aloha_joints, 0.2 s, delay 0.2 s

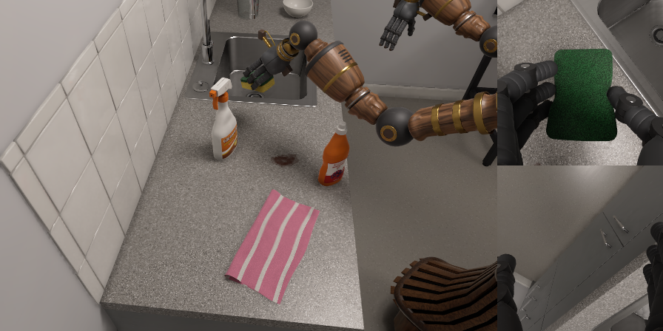R joints 53 0 61 0 -114 -90, 699 -237 166, 0 0 -100, 0 100 0, 126, tips 0 -75 145, 23 74 147, 0 74 147, -23 74 147. L joints 45 12 71 4 -79 91, 799 377 196, 59 15 -79, 14 -99 -8, 51, tips 0 36 145, 23 -30 147, 0 -32 147, -23 -32 147. Torso joints 878. Camera 8 1060 878, 54 -44 -72, -63 -78 0
[0.793, 0.213, 1.232, 0.063, -1.379, 1.585, 0.40, 0.000, 0.036, 0.145, 0.023, -0.030, 0.147, 0.000, -0.032, 0.147, -0.023, -0.032, 0.147, 0.923, 0.000, 1.070, 0.000, -1.993, -1.571, 1.00, 0.000, -0.075, 0.145, 0.023, 0.074, 0.147, 0.000, 0.074, 0.147, -0.023, 0.074, 0.147, 0.878]

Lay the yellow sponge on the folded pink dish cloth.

[0.683, 0.471, 1.378, 0.566, -1.491, 1.344, 0.37, 0.000, 0.034, 0.145, 0.023, -0.029, 0.147, 0.000, -0.030, 0.146, -0.023, -0.030, 0.147, 0.922, 0.000, 1.072, 0.000, -1.994, -1.571, 1.00, 0.000, -0.075, 0.145, 0.023, 0.074, 0.147, 0.000, 0.074, 0.147, -0.023, 0.074, 0.147, 0.878]
